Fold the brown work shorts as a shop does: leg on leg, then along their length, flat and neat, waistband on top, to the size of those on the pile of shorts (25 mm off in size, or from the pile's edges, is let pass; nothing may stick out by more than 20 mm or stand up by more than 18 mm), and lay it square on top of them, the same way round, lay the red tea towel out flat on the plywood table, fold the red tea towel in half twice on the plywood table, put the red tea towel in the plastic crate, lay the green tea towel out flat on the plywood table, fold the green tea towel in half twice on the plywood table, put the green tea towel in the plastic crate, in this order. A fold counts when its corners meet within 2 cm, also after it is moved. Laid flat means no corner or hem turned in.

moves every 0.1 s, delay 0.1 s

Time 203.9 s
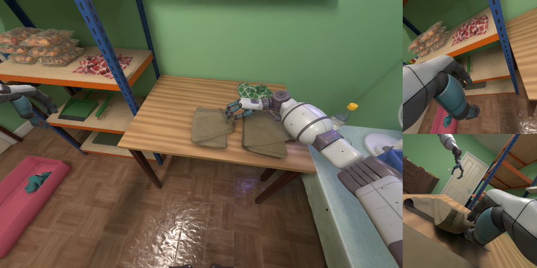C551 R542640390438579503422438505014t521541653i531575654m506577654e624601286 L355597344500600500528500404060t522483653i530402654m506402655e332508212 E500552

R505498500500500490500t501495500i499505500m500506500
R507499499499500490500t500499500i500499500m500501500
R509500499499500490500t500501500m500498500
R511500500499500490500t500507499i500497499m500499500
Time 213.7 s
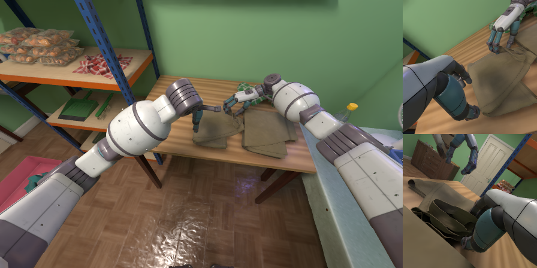C551 R545644404460591495409459491048t521523653i530592655m506591655e609588307 L496619360500600500495500400064t522484653i530400654m506400655e397612291 E500552

Rt500504500i500494500m500495500
Rt500504500i500494500m500495500
Rt500504500i500494500m500495500
Rt500504500i500494500m500495500
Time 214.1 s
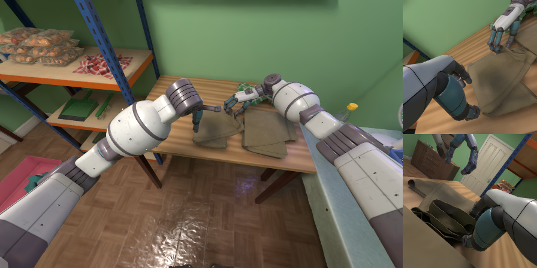C551 R545644404459591495409459491036t521528653i530584655m506585655e609588307 L496619360500600500495500400064t522484653i530400654m506400655e397612291 E500552

Rt500505500i500494500m500495500
Rt500505500i500494500m500495500
Rt500505500i500494500m500494500
Rt500505500i500493500m500494500
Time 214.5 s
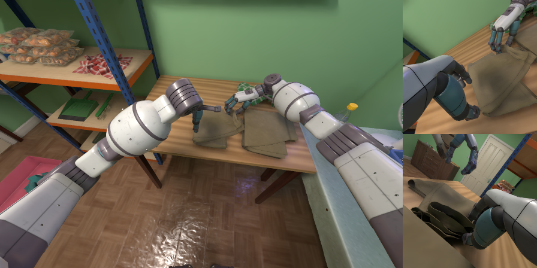C551 R545644404459591495409459491024t521533653i530577655m506579655e609588307 L496619360500600500495500400064t522484653i530400654m506400655e397612291 E500552

Rt500505500i500493500m500494500
Rt500505500i500493500m500494500
Rt500505500i500493500m500494500
Rt500506500i500492499m500494499
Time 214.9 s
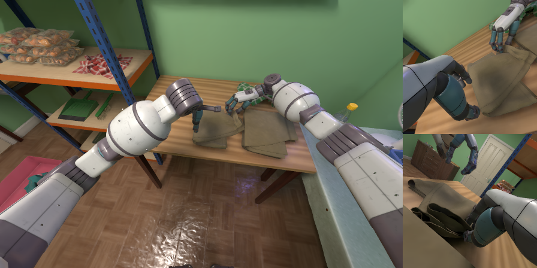C551 R545644404459591495409459491011t522539653i530569655m506571655e609588307 L496619360500600500495500400064t522484653i530400654m506400655e397612291 E500552

Rt500506500i500493499m500494500
Rt500506500i500495499m500494500
Rt500507500m500495500
Rt500506499m500495499
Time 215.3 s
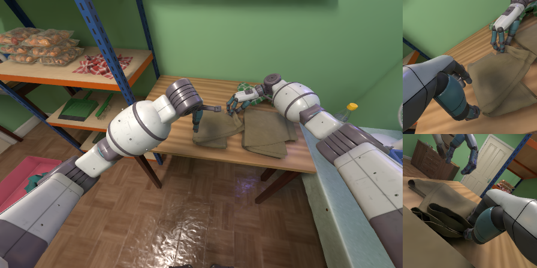C551 R545644404459591495409459491001t522543654i530563655m506564655e609588307 L496619360500600500495500400064t522484653i530400654m506400655e397612291 E500552

Rt501516495i499488496m500494497
Rt503530488i499479491m501490494
Rt504540482i498472487m501487492
hold
hold
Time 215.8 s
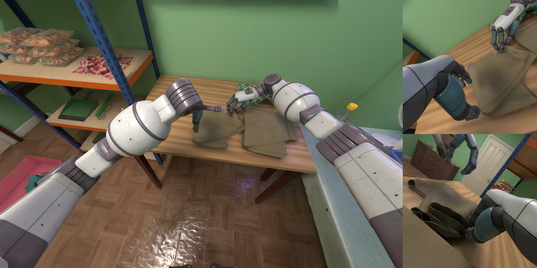C551 R545644404459591495409459491000t521545654i527564655m506563655e609588307 L496619360500600500495500400064t522484653i530400654m506400655e397612291 E500552

hold
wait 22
R500499502
R500496503
R500493505
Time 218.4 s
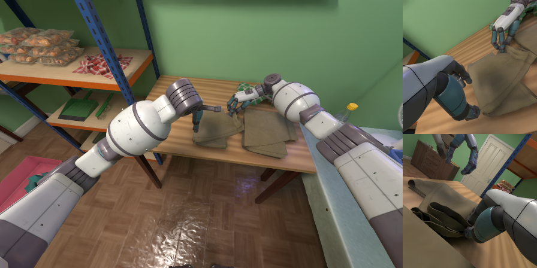C551 R545644404459591495409459491000t522546654i530563655m505558652e609588307 L496619360500600500495500400064t522484653i530400654m506400655e397612291 E500552

R501492506
R501491507
R501491507
R501490506
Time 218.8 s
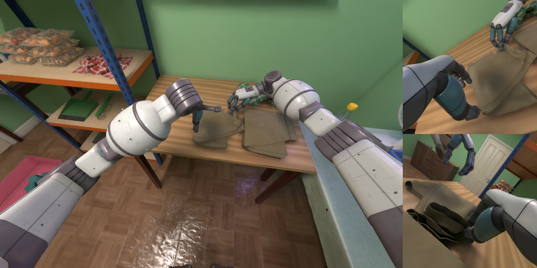C551 R546641407459591495409459491000t522546654i530563655m505558652e607587309 L496619360500600500495500400064t522484653i530400654m506400655e397612291 E500552

R501491506
R501491506
R501492506
R501494504
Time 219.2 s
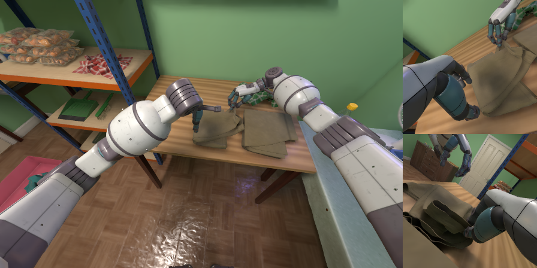C551 R546638409459591495409459491000t522546654i530563655m505558652e605584311 L496619360500600500495500400064t522484653i530400654m506400655e397612291 E500552

R500496503
hold
R500499501
hold
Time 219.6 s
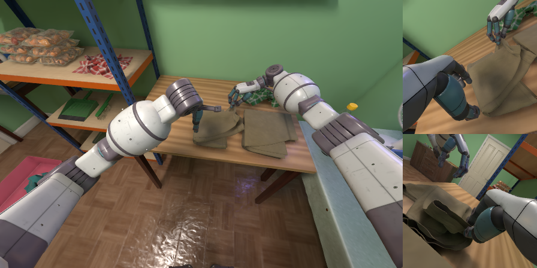C551 R546636410459591495409459491000t522546654i530563655m505558652e605583312 L496619360500600500495500400064t522484653i530400654m506400655e397612291 E500552

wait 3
R501500499 L506500502t500496500i500503500m500503500
R502501499500500501500 L512500505i500502500m500501500
R503502498500501502500 L520500508t501485499i500509499m500505499
R504502498500501503500 L524500509t500498500i500502500m500503500
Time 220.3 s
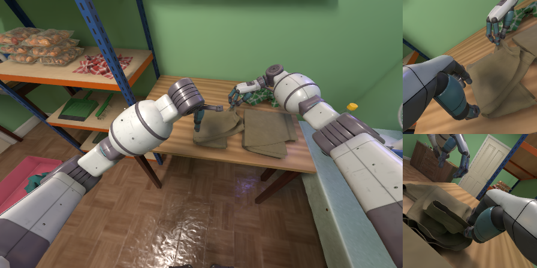C551 R547636410459591496409459491000t522546654i530563655m505558652e605583312 L498619361500600500495500400060t522482653i530401654m506401655e400612292 E500552

R505502497500501503500 L527500510501500501500t500494500i500505500m500504500
R505501497500501503500 L527500509t499505501i500498501m500500501
R504502497500501503500 L526500509
R504502497500501503500 L525500509i500498500m500499500e521497512
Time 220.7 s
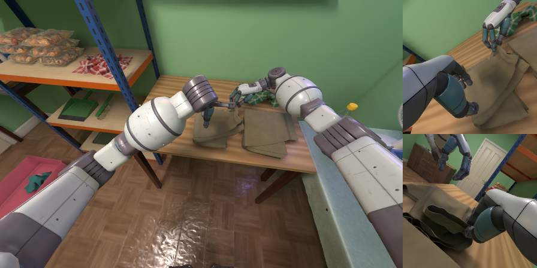C551 R548637409455589496411455492000t522546654i530563655m505558652e607585310 L508619365500600500495500400049t522475653i530406654m506405655e410612297 E500552

R504502497500501503500 L526500508t500502500
R505502497500501503500 L526500507
R504501497500501503500 L526500507
R504502497500501503500 L526500507
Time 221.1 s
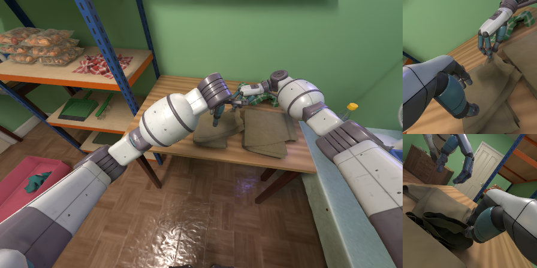C551 R550637408452588497413452493000t522546654i530563655m505558652e608587308 L519619368499600500495500400055t521479654i530404654m506404655e419611302 E500552

R504502497500501503500 L526502506
R505502497499501503500 L525505506
R505502497499501503500e503501498 L526507505e519498505
R505502497500501503500e504501497 L525508506
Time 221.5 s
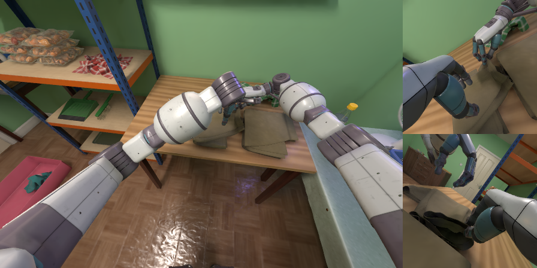C551 R551638407448585497415448495000t522546654i530563655m505558652e610589306 L529620371499600500495500400055t521480654i530404654m506404655e429611305 E500552

R504502497500501503500e504502496 L525510505
R504502497500501504500 L525512504
R504502497 L523511504
R504502497500500503500 L521510503
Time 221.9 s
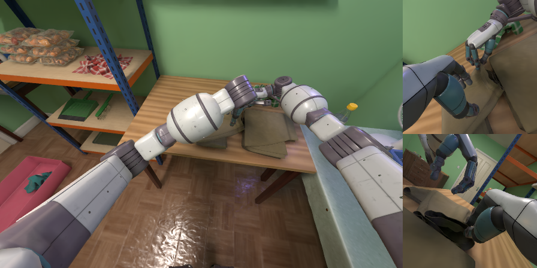C551 R553638406444583498417444496000t522546654i530563655m505558652e611590304 L540624373499600500495500400055t521480654i530404654m506404655e437610306 E500552

R503501498500500502500 L516509502
L512506501
R501500499 L505503501
R500500499 L502501500
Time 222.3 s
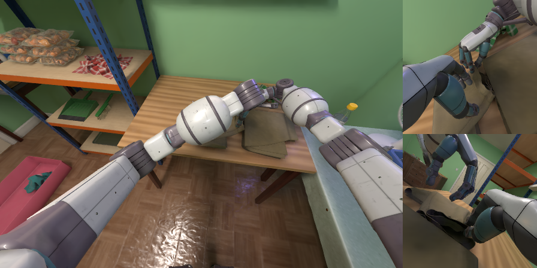C551 R554639405442581498419442496000t522546654i530563655m505558652e611591304 L546628374499600500495500400055t521480654i530404654m506404655e443611306 E500552

hold
hold
hold
R500500499 L500502501
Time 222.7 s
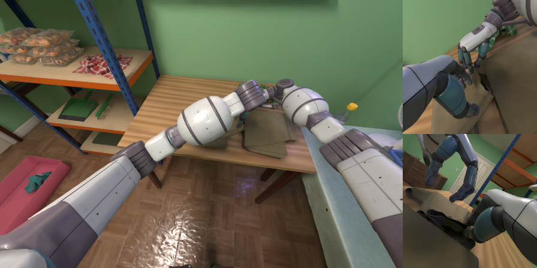C551 R554639405442581498419442496000t522546654i530563655m505558652e612591303 L547628374500600500495500400055t521480654i530404654m506404655e444611306 E500552

R500500497 L500505501501501500500
R501500496 L501509501502501499500
R501500495 L501512500503500499500
R501500495 L501513500503500499500
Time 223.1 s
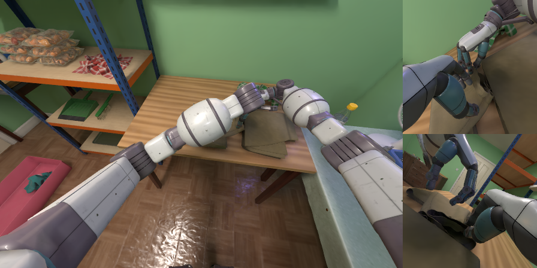C551 R554639404442581498419442496000t522546654i530563655m505558652e613592302 L547631374500600502494502400055t521480654i530404654m506404655e443612306 E500552

R501500495 L500513500503500500500
R501500496 L500512500e495503497
R501500497499500501500 L500513500502500500500e495503497
R500500497 L499513500503500500500
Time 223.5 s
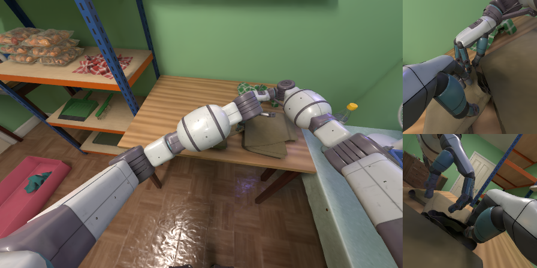C551 R554639402442581498419442496000t522546654i530563655m505558652e615592300 L548636374500600505494505400055t521480654i530404654m506404655e442614304 E500552

R500500497 L500513499503500500500
L500512499502500500500
R501500499 L500509500502500499500
R501500499 L500508500
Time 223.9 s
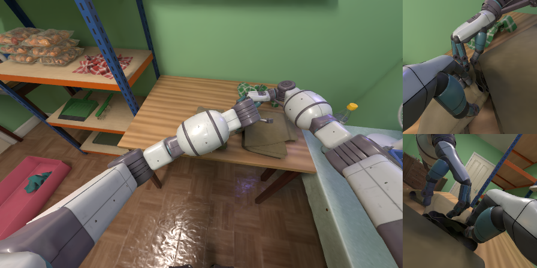C551 R554639401441581498419441497000t522546654i530563655m505558652e615593300 L547641375500600509494509401055t521480654i530404654m506404655e440616302 E500552

L500506500501500500500
L500504500
L500502500501500500500
hold
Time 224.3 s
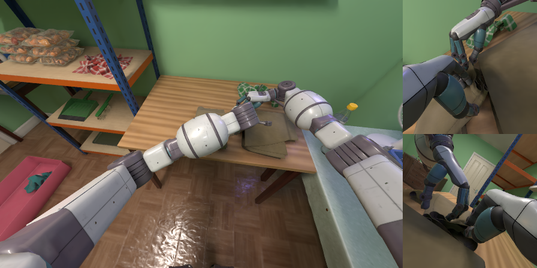C551 R555639401441581498419441497000t522546654i530563655m505558652e616593299 L547643375501599510494510401055t521480654i530404654m506404655e440617301 E500552

hold
hold
L501501499
L501503499
L502506499
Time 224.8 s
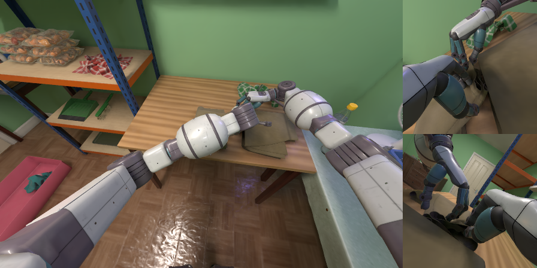C551 R555639401441581497419441497000t522546654i530563655m505558652e616593299 L548643374501599511494511401055t521480654i530404654m506404655e440617300 E500552

L502507499
L503507498
L502506499
L502505499
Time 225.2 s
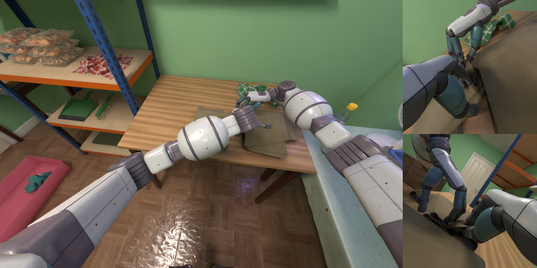C551 R555639401441581497419441497000t522546654i530563655m505558652e616593299 L549646374501599511494511401055t521480654i530404654m506404655e440618299 E500552

L501503499
hold
L500501500
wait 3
L500502500
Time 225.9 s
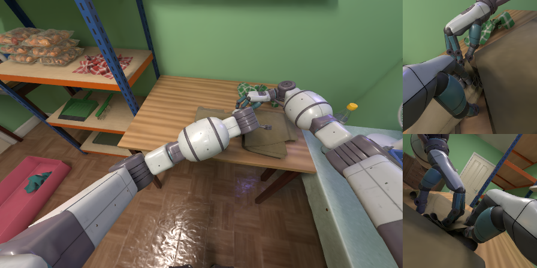C551 R555639401441581498419441497000t522546654i530563655m505558652e616593299 L549647374501599511494511401055t521479653i530404654m506404655e441619299 E500552

L500503500
Lt500500499i500501500
hold
Lt500501500
L500503501
hold
L500503500500499501500
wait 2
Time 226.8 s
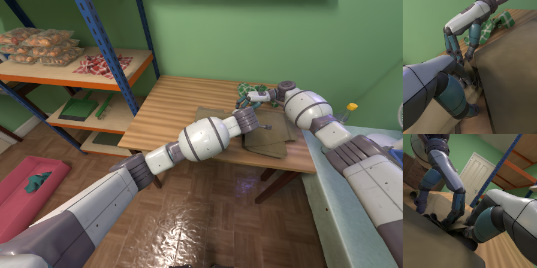C551 R555639401441581498419441497000t522546654i530563655m505558652e616593299 L549647374501600510495510401055t521479653i530405654m506404655e441619299 E500552

hold
L500503501t501497500i500503500m500504500
L500503502t501496500i500505500m500505500
L500503504m500505500
Lt501495500i500505500m500505500
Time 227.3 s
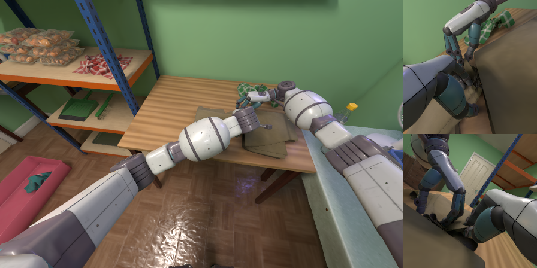C551 R555639401441581498419441497000t522546654i530563655m505558652e616593300 L549647374500600510495510401051t521479653i530408655m506408655e442619299 E500552

L499503504i500505500m500505500
L499503504t500495500i500505500m500505500
L499503505i500505500m500505500
L500503504t500495500i500505500m500505500
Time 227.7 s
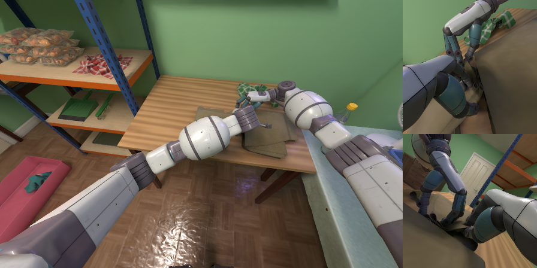C551 R555639401441581498419441497000t522546654i530563655m505558652e616593299 L549647375500600510495510401043t521476653i530413655m506414655e442619300 E500552

L500503504t500495500i500505500m500505500
L500503504t500494500i500505500m500505500
L499503504t501494500i500506500m500505500
L499503504t500494500i500506500m500505500
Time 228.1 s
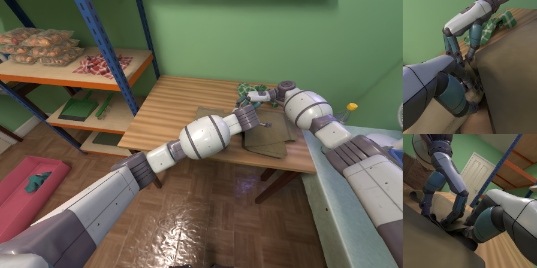C551 R555639401441581498419441497000t522546654i530563655m505558652e616593299 L549647377500600510495510401033t521473653i530418655m506420655e442618300 E500552

L499504504t500493500i500506500m500505500
L500503504t500493500i500507500m500506500
L500503504t500492500i500507500m500506500
L500504504t500492499i500508499m500506499
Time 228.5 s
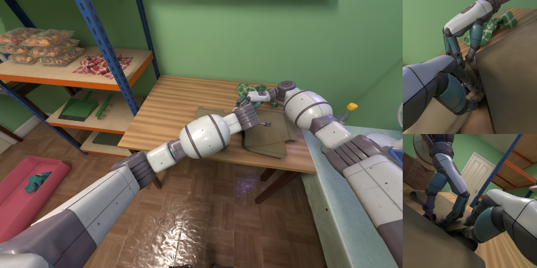C551 R555639401441581498419441497000t522546654i530563655m505558652e616593300 L549647378500599510495510401021t521467654i530425656m506427655e443618300 E500552

L499504504t501492500i500509499m500506500
L499503504t501493499i500508499m500505500
Lt501493499i500508499m500505500
L500504502t500492500i500508499m500506500
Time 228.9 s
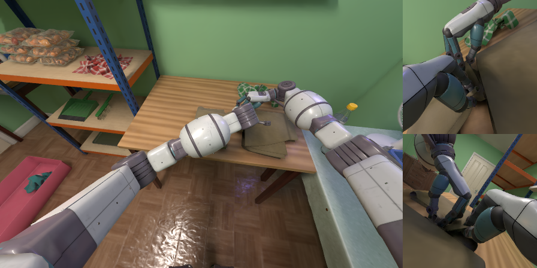C551 R555639401441581498419441497000t522546654i530563655m505557652e616593299 L549647379500599510495510401009t521462654i530432656m506434655e443618301 E500552

Lt501492498i500506498m500503499
Lt503477493i499516494m501507496
Lt505463485i498524489m501513493
Lt505461483i498527487m501514493
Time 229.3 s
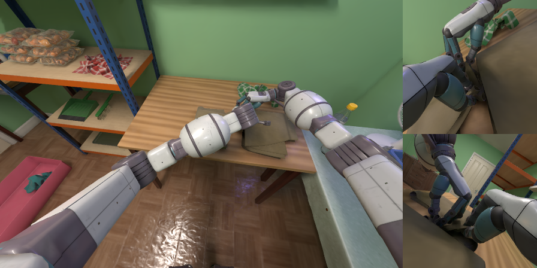C551 R555639401441581498419441497000t522546654i530563655m505557652e616593299 L549647380500599511495511401002t521458654i530436655m506437654e443618301 E500552

Li498526488
hold
Lt505461483i498527487
hold
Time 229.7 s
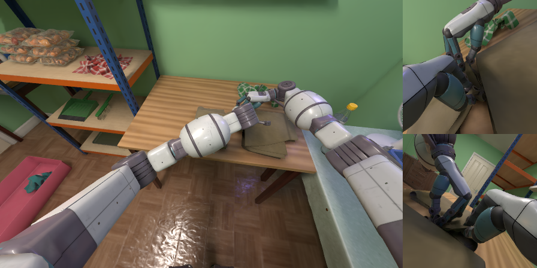C551 R555639401441581498419441497000t522546654i530563655m505557652e616593299 L549647380500599511495511401000t521458654i530437655m504441653e443618301 E500552

R499498501500500499500 L498501499m503510495
R498496501500500498500 L497499498t505460483
R496492501501500497500 L496495497
R495490500501501497500 L494492496
R495488501500501497500 L493489496
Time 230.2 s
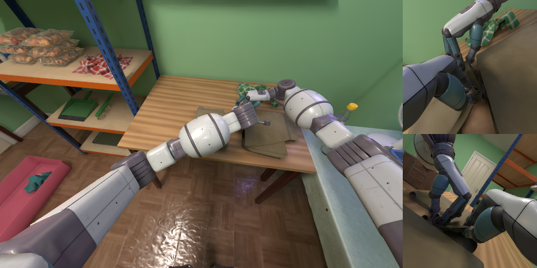C551 R554638401443582498418443496000t522546654i530563655m505557652e616592299 L548646379500599511495511401000t521457654i531437655m505441653e442618300 E500552

R495488501500500497500 L494489496
R494487502500500497500 L495489496
R494488501500500496500 L494490496
R494488501500500496500e505491502 L494489495
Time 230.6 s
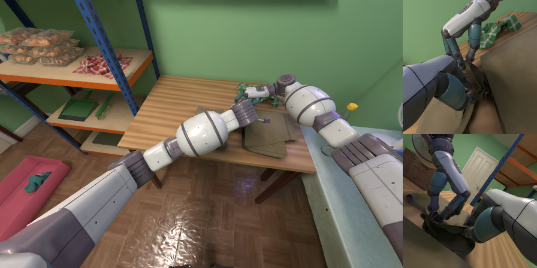C551 R552633401447585499415447497000t522546654i531563655m505557652e619591299 L546641378500599511495511401000t521457654i531436655m505441653e440617301 E500552

R495487501500500497500e505490503 L494489495
R495488502500500497500 L495491496
R496489502 L495492496
R496492502500500498500 L496494497
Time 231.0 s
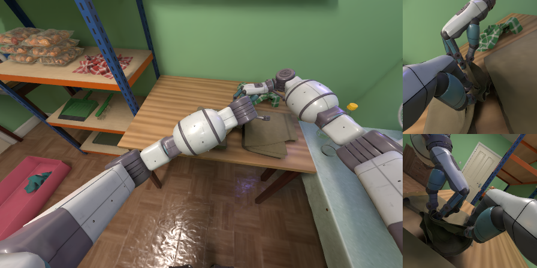C551 R549629401451587499413451497000t522546654i531563655m505557652e621587299 L544636376501599511495511401000t521457654i531436655m505441653e438616301 E500552

R498494502 L497496497e495497503
R499495502500500499500 L499498498499501500500e496497502
hold
hold
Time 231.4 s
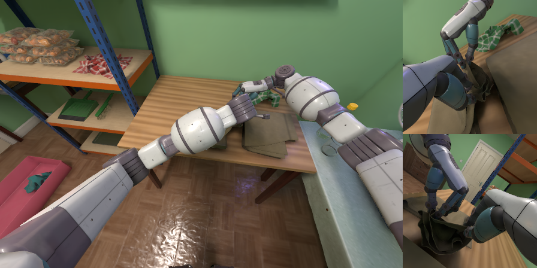C551 R548627401453588498412453497000t522546654i531563655m505557652e621586300 L542634376501599511495511401000t521457654i531436655m505441653e437615302 E500552

hold
hold
hold
R500498498t504536484i498476489m501494497
R500498496t502520491i499490495m501505500
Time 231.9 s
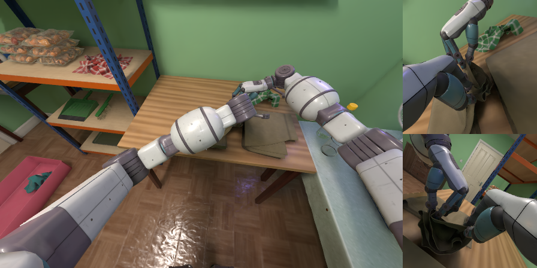C551 R548627401453588498412453497000t522546654i531563655m505557652e621586300 L542634376501599511495511401000t521457654i531436655m505441653e437615302 E500552

R500499497t500496498i500512500m500519502
Rt500481500i500523500m500524503
Rt500478501i499523500m500519501
Rt499480501i499516500m500514501
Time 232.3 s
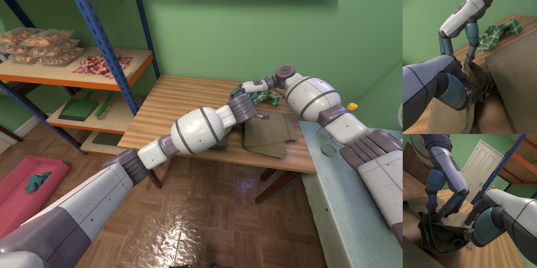C551 R548626400453588499412453497022t522536653i530579655m506578654e622586299 L542634375501599510494510401000t521457654i531436655m505441653e437616302 E500552

Rt500492500i500505499
Rt500499500 L500499500
Rt500503500
Rt500503500
hold
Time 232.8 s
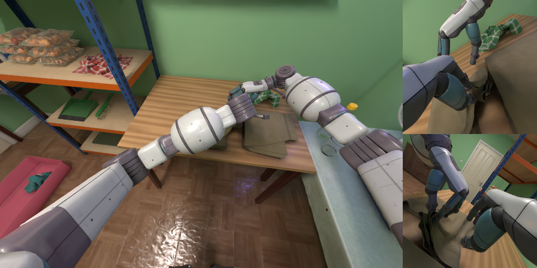C551 R548626400453588499412453497042t521526653i530588654m506588655e622586299 L542634375501599510494510401000t521457654i531436655m505441653e437615302 E500552

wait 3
R504496502500501499500t500497500i500503500m500503500 L496498501
R508491505500501497500t500494500i500506500m500507500 L491495502
R512486508500501496500t500491500i500509500m500510500 L486491503
R513484509500501495500t500490500i500510500m500511500 L483489503
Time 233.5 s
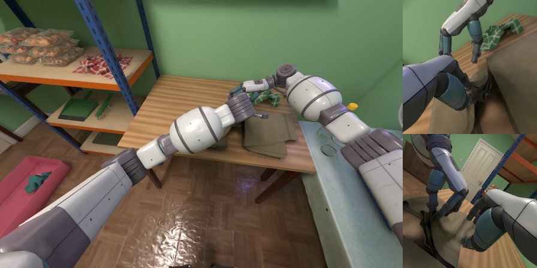C551 R550625401455589499411455498046t521525653i530591654m505591655e622585299 L541634376501599510494510401000t521457654i531436655m505441653e435615302 E500552

R513483510500501494500t500489500i500511500m500511500 L481488503501500500500
R510482510500501494500t500489500i500511500m500510499 L481488503
R508482510500502494500t500489500i500511500m500510500 L481487503
R506483510500502495500t500491500i500508500m500508500 L482487503e485493503
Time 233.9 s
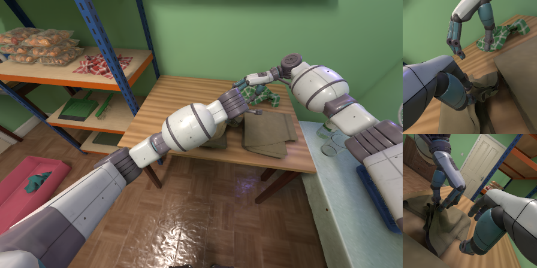C551 R555618405461592499408461499073t521512653i530605654m505605655e622579302 L534629377501599511494511401000t521457654i531436655m505441653e430614302 E500552

R503483509500501496500 L483487503e486492503
R500483509500501497500 L482486503e486493503
R497483509500501497500 L482485503499499500500e488494502
R495484510 L483485503
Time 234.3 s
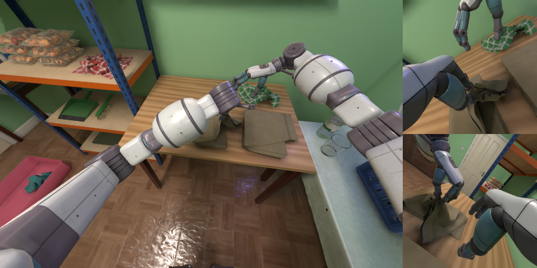C551 R557612409467594500406467501089t521503653i530613654m505613655e622574305 L526624378501599511494511401000t521457654i531436655m505441653e424612302 E500552

R492482510501501498500e494486510 L484484503499500500500
R490483510500501498500 L483484503
R490483510500501497500 L483483503
R489485510 L483484502
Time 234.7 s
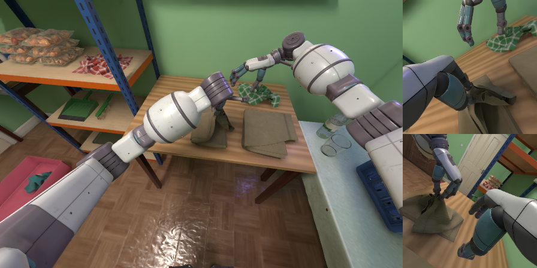C551 R554605413470595501405470502090t521503653i530613654m505613655e619569309 L519617379501599510495510401000t521457654i531436655m505441653e419609303 E500552

R488486510500501498500 L483484502499500500500
R488487510501501498500 L483485502
R489488509501501498500 L482486503
R489490508500501498500 L482485502
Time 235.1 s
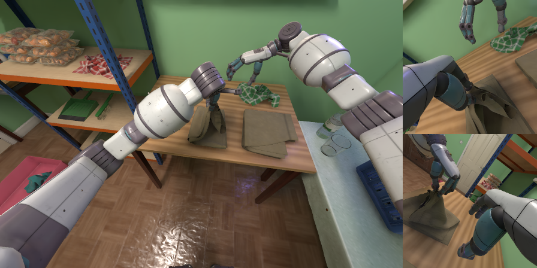C551 R549599417473596501404473503090t521503653i530613654m505613655e614565313 L513611380501600509495510401000t521457654i531436655m505441653e415607304 E500552

R490491507 L482485502e486491502
R491492507 L482486502
R490493507 L481487503
R489493508 L482487503
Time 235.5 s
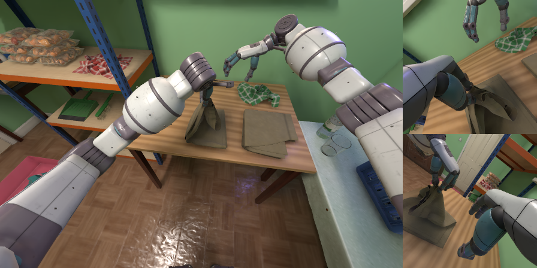C551 R546595420474597501403474504090t521503653i530613654m505613655e610562316 L505605381501600509495510401000t521457654i531436655m505441653e409603304 E500552

R490494507500501500500 L481487503
R490495507 L481487502
R491496506 L482489502
R492497505 L484490502
